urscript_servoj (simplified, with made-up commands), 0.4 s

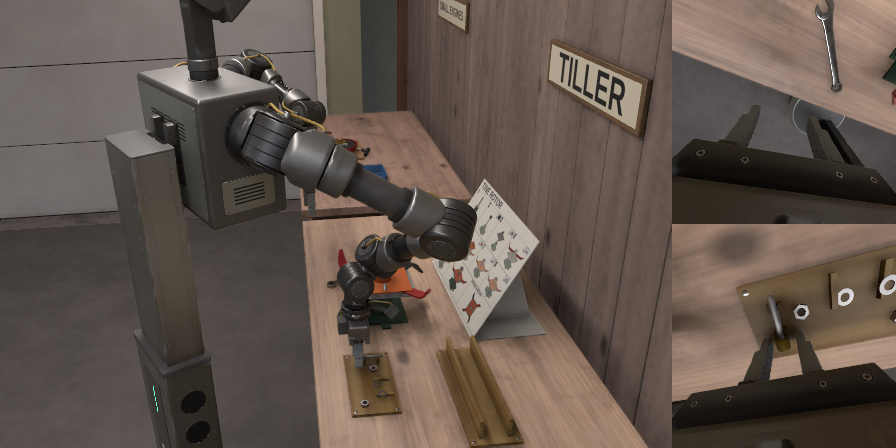R joints 58 36 -125 117 -49 -46 11, 252 -250 849, 0 0 -100, -49 -87 0, 32. L joints 89 37 -117 114 -65 -11 -36, 440 260 1021, 0 0 -100, -35 -93 0, 64. Torso joints 941. Base. Camera -485 -1333 1808, 49 77 -42, 83 -55 -4
right: servoj([1.0179, 0.6206, -2.1798, 2.0406, -0.8466, -0.7967, 0.1931])
right: rq_move(180)
left: servoj([1.5619, 0.6397, -2.0458, 1.9897, -1.1300, -0.1935, -0.6256])
left: rq_move(106)
set_torso([0.941])
set_base([0.000, 0.000, 0.0000])

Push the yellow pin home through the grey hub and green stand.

right: rq_move(254)
set_base([0.000, 0.000, -0.0002])
